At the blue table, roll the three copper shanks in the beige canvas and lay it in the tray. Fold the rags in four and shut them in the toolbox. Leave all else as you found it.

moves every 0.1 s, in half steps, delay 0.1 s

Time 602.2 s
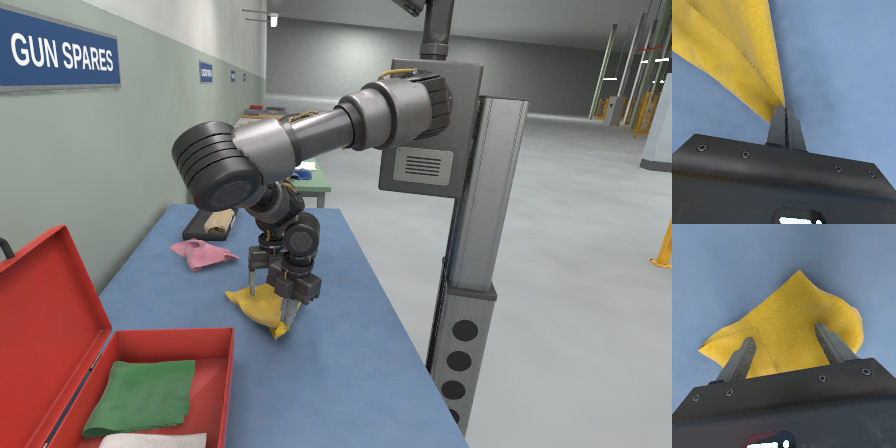C518 R462637503499600500593501537090e470536555 L479626451488599508584514447002e458530396

R500504500
R500506500
R500506500501500499508
hold
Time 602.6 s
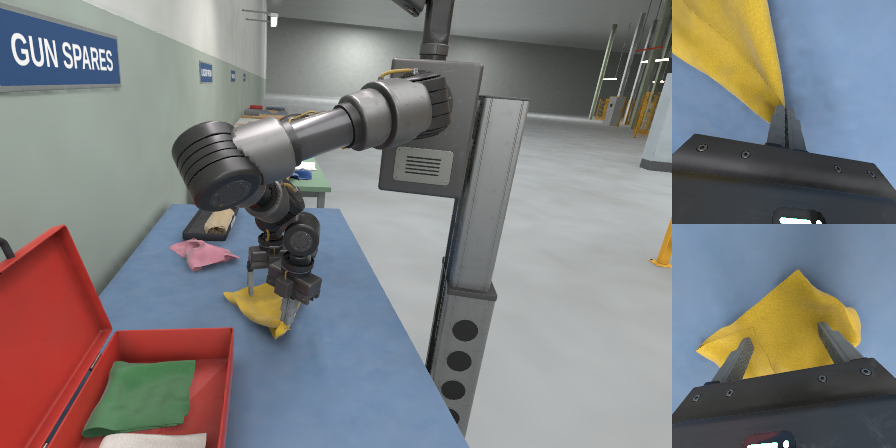C518 R462637503500600500593501536098e471536555 L479626451488599508584514447002e458530396

hold
hold
R500508500500500500508
hold
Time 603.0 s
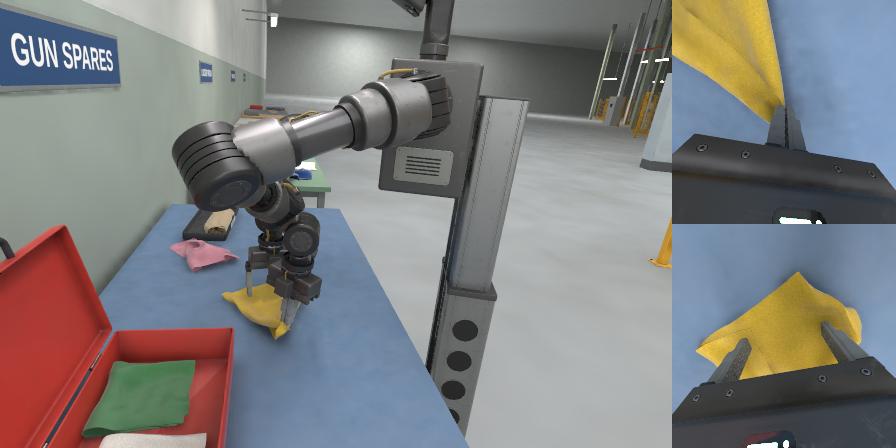C518 R462637503499600500593501536105e471536555 L479626451488599508584514447002e458530396

R503506500
hold
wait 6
R500500500503500494500
R500500500504498490500e505508486
